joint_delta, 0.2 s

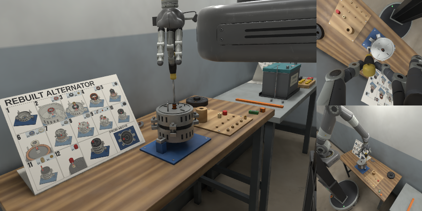R joints 55 27 18 119 -25 41 -148, 417 -290 313, 0 0 -100, -35 94 0, 25, tips 0 -26 176, 30 117 164, 0 23 178, -30 116 164. Torso joints 982. Base. Camera 21 530 433, 47 -82 -31, -88 -48 -7

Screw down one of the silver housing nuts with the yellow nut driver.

R454493446501546495702484t500532485i500494504m500452472r500495504 B500500500
